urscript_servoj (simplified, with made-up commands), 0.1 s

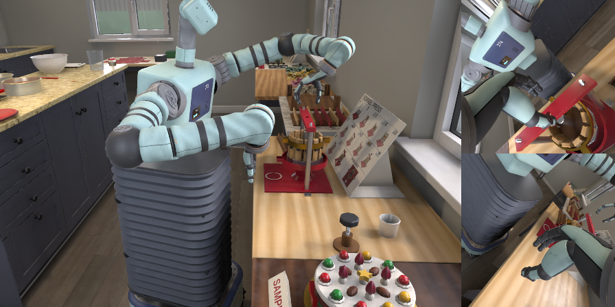R joints 36 86 -19 113 -86 100 79, 379 -299 200, -1 0 -100, -26 96 0, 44, tips 13 11 105, 20 67 106, 6 68 106. L joints 111 53 -87 79 -88 134 17, 466 147 297, 1 1 -100, 97 24 1, 50, tips 13 -8 105, 20 -71 105, 6 -70 105. Torso joints 203. Base. Camera 618 -1143 629, -30 87 -39, 95 32 -2
right: servoj([0.6338, 1.5038, -0.3315, 1.9759, -1.5001, 1.7498, 1.3771])
right: rq_move(117)
right: set_thumb([0.013, 0.011, 0.105])
right: set_index([0.020, 0.067, 0.106])
right: set_middle([0.006, 0.068, 0.106])
left: servoj([1.9430, 0.9337, -1.5151, 1.3789, -1.5331, 2.3406, 0.2895])
left: rq_move(98)
left: set_thumb([0.013, -0.008, 0.105])
left: set_index([0.020, -0.071, 0.105])
left: set_middle([0.006, -0.070, 0.105])
set_torso([0.203])
set_base([0.000, 0.000, 0.0000])

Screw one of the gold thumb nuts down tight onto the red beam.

right: rq_move(116)
left: servoj([1.9631, 1.0387, -1.6111, 1.4307, -1.6092, 2.4119, 0.0627])
left: rq_move(96)
left: set_thumb([0.013, -0.007, 0.105])
left: set_middle([0.006, -0.071, 0.105])
set_base([0.000, 0.000, 0.0002])
